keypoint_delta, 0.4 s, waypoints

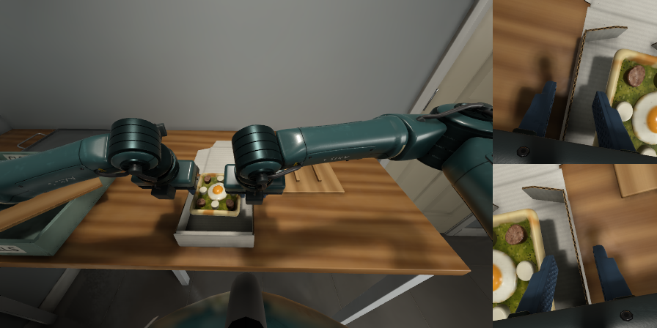R 16 336 292, 1 90 44, 100 0 -2, 40. L -156 335 301, 0 91 42, 100 1 -2, 40. Base. Head 0 40. Camera 1330, 0 64 77, 100 0 0

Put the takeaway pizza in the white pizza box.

R501508500494500500503501500 L501508500505500500496500500 B500500500
